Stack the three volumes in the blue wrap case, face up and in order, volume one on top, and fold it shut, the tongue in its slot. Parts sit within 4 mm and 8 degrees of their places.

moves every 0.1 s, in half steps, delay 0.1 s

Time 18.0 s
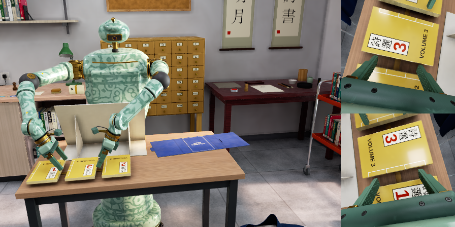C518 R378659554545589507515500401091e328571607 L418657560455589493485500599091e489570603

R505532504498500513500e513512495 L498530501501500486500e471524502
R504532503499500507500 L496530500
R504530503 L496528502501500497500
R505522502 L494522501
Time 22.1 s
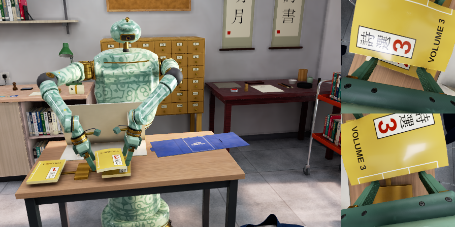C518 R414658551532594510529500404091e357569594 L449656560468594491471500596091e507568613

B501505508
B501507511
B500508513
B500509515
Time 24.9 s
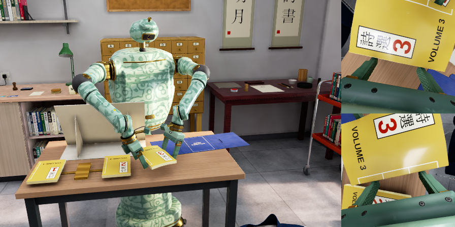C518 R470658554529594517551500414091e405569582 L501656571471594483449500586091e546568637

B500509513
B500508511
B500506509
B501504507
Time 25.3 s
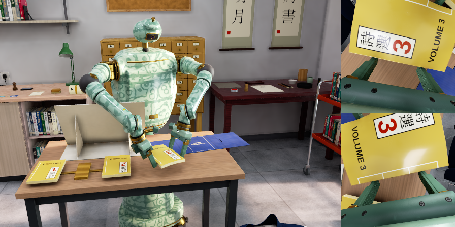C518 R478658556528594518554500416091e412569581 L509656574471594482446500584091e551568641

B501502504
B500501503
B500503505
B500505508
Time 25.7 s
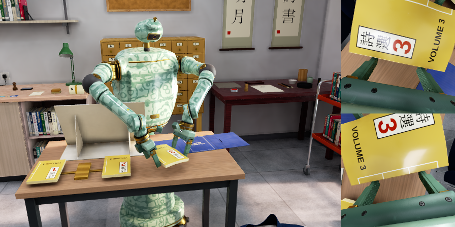C518 R481658556528594519555500416091e414569581 L511656575472594482445500584091e553568643

B500505507
hold
hold
hold
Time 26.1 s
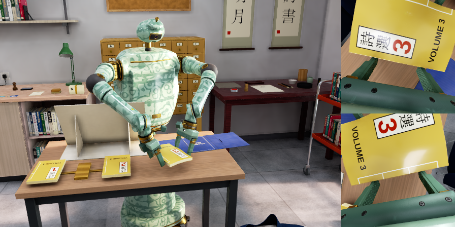C518 R485658558528594519556500417091e417569581 L515656577472594481444500583091e554568645

hold
hold
hold
hold
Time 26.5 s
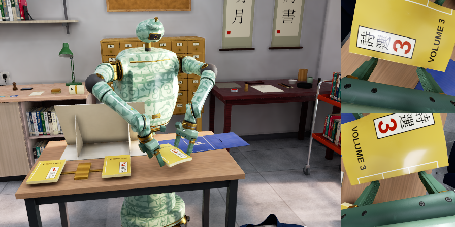C518 R485658558528594519556500417091e417569581 L515656577472594481444500583091e554568644

R508496510 L499496503
R513496516 L507496508498502501500
R523494526499504498500 L518494515498504501500
R531494536500506500500 L527494524498506501500
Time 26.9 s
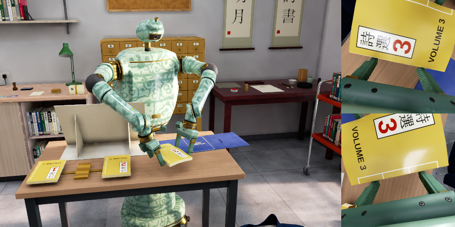C518 R486657559528594519556500417091e417568581 L516656578472594481445500583091e557567646

R542492548502506499500 L539492533499508503500
R551492559502508499500 L548490542499508503500
R559490570502510499500 L557490551498510501500
R563490577502510499500 L561490558498512501500
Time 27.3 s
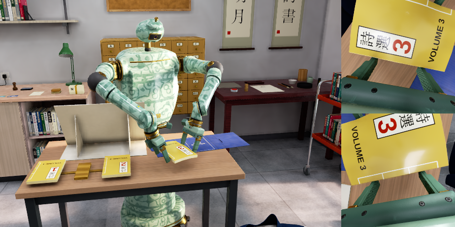C518 R494657568529594516550500413091e422565581 L526654585471594483450500586091e568563652

R559492584502510499500 L560492563499512503500
R553494589502510499500 L554496569501510502500e563494557
R544500592502510499500e538488507 L544500572500510500500e559502559
R534502595502510499500e536494508 L534502575498510501500e558506564
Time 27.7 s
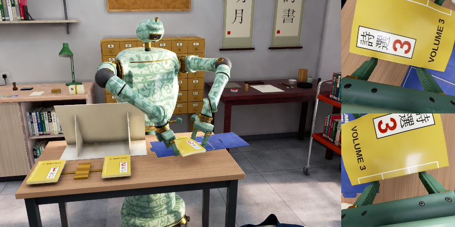C518 R505656582530594514543500410091e429562582 L537654597469594485457500590091e577561660

R524508598502508499500e532502508 L524506581499510503500e553510564
R519510601502508499500e535502510 L518508583499510503500e550514566
R514512604502508499500e540504510 L512512585500510500500e545522569
R512512601502508499500e543506513 L509512584500508500500e540520569
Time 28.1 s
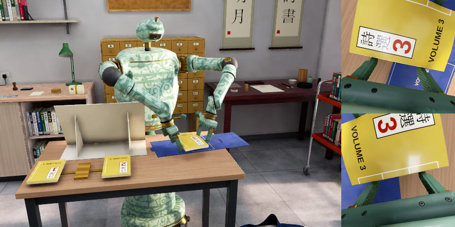C518 R511658604532594512535500406091e439561585 L544656616468594488465500594091e591564677

R511512594501508497500e541514512 L508512578499506503500e535522568
R509510584499506498500 L508510569499506503500e528516560
R506508570500504500500 L506508556501506502500e520512548
R505506554502504499500 L503504544500504500500e513514541
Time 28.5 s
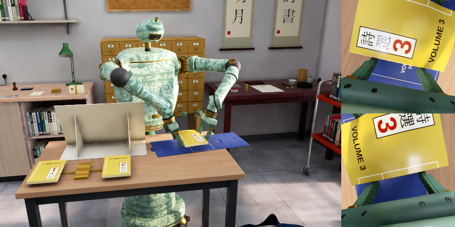C518 R513660622533594509529499404091e447564587 L546659632467594490471500596091e597568689

R504502537 L502500529498502501500e511510533
R503502526502500499500 L499500519e506510519
R502500512 Le503506510
hold
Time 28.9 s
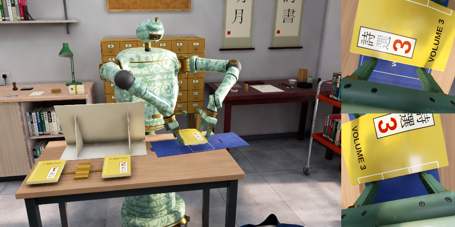C518 R513661628533594509527500404091e449566588 L547660637467594491473500596091e598569694

L497498499
hold
hold
R510500506 L504500500
R522504506 L515502503
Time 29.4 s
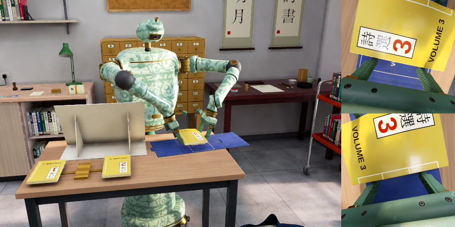C518 R513661629533594509527500404091e450566588 L547660638467594491473500596091e598570695

R537506509 L530508509
R547510511 L540512510500500500500
R544512510 L537516509
R535514506499502498500 L527516508
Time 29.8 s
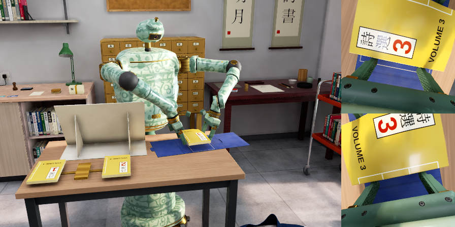C518 R521664630533594509528500404091e456569592 L555662639468594491473500596091e599571699

R520516503 L514518504
R507518501 L502518504
R502514499500500500500 L498514501
R499508498 L499508503
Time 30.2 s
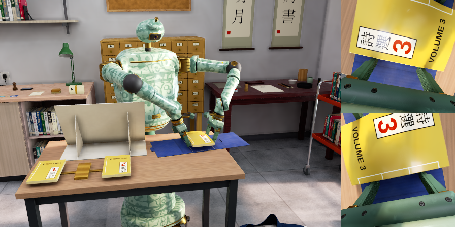C518 R524667631533594509527500404091e458573593 L558666640468594491473500596091e599573699

R496502497 L502502504
R494500497499502503500 L504500503
R492498498 L505498502499500503500
R492496498 L506494503
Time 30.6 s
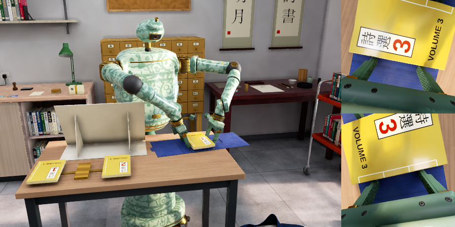C518 R523668631532594509527500404091e458573593 L558667640468594491473500596091e599573699

R489490497499500503500 L509490504499502503500
R487486498 L511486503497500504500
R489486497 L510486501498500505500
R492488498 L506488503
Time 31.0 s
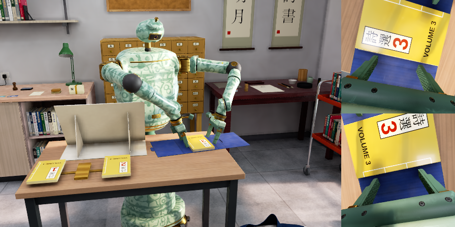C518 R521666630530595508527500404091e457571592 L560665641465593490473500596091e600573702

hold
hold
hold
R499500503e514482508 L500498500
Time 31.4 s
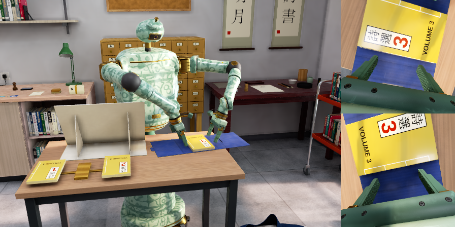C518 R520665630530595508527500404091e456569592 L561664641464593490474500596091e600572703

Re532456521
Re541442530
R498500501e545440537
Re546444543
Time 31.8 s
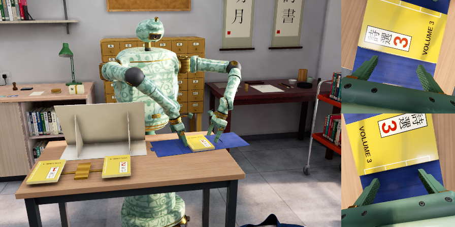C518 R520665630531595508527500404091e463559597 L561664641464593490473500596091e600572703

Re535462535
hold
hold
hold
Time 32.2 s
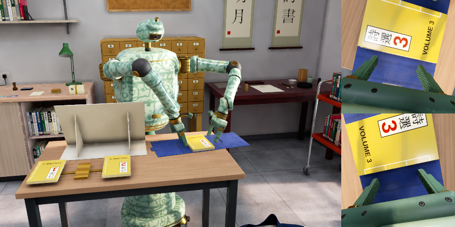C518 R520665630531595508527500404091e468554602 L561664641464593490474500596091e600572703

R499490498 L500492500
R498480496e490488494 L499482498
R495468487e474486482 L494472489
R492462473e460484472 L490468474499498503500
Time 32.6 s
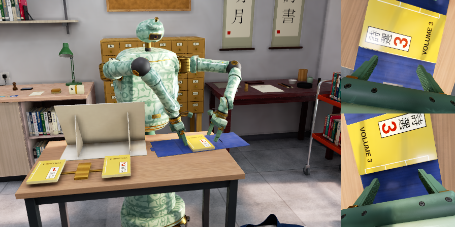C518 R520662629530595508527500404091e465552600 L561662641464593490473500596091e600571703

R487460450501498497500e443484463 L483466452497498504500
R481464433501496497500e427494453 L476468436498498505500
R475472413503496496500e408514445 L469474419498496505500
R471480402503496496500e397532445 L465482407497496506500
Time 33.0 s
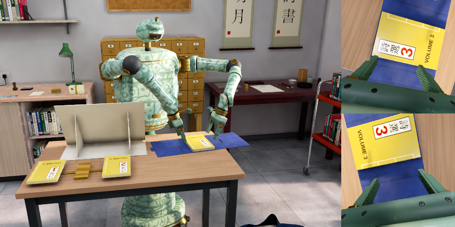C518 R517655620531595509528499404091e455550594 L558655632462592489472500596091e599569698

R469484394502496495500e393546451 L465486403497496506500
R467486395500496496500e407534467 L465486403497496506500
R465488398500496496500e422526479 L461488407498496508500
R462486402502494495500e431520486 L456488408496496509500
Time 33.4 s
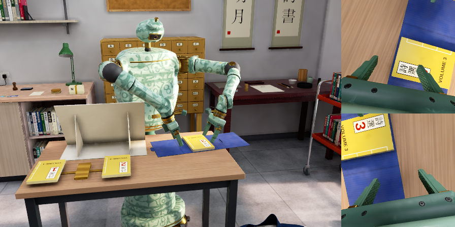C518 R511652598534593511530500405091e434557584 L551652612458590486469500595091e593572682

R451494411502494495500 L446494418496494509500
R440496419502494495500 L435498426494492510500
R427502428501494493500 L420502437492492511500
R417504436501492493500 L410506444493492513500
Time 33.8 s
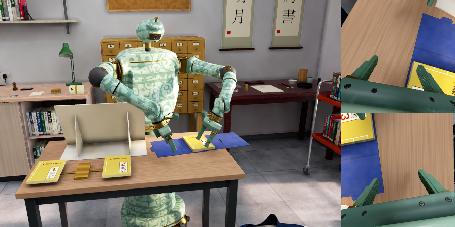C518 R499650577537592514534501406091e415563581 L538651592451585482465500594091e582577666

R411506442502492492500 L404508450493492513500
R415508444502492492500 L408508452493492513500
R424508453502494495500 L418506458494494510500
R438504461500494496500 L432506467496494509500
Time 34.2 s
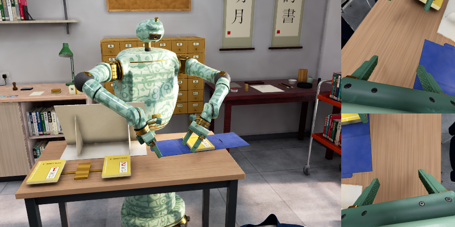C518 R480652565541589518539500408091e399568583 L518652582444580476460500592091e572584657

R456502474501496497500 L454504478497496506500
R475502484 L473504488497498504500
R490502494 L490500494
R497500499
